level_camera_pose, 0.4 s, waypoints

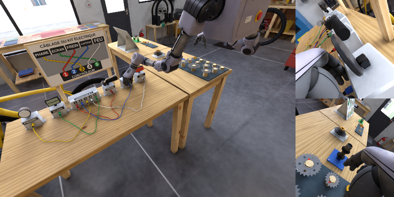R 453 458 1296, -2 100 -2, -57 0 82, 96, tips 15 -12 123, 26 106 124, 5 106 125, -16 106 122, -40 102 103. L -205 618 975, 0 100 1, 81 -1 59, 30, tips 15 -24 124, 22 -69 126, 5 -69 126, -11 -40 66, -27 -37 59. Base. Camera 672, -5 63 77, 100 7 0
R613614574498600498443500582096t500500500i500500500m500500500r500500500l500500500 L449654494500600501581499559030t500500500i500500500m500500500r500500500l500500500 B500500500

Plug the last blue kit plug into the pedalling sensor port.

L451650491501600501581499559030
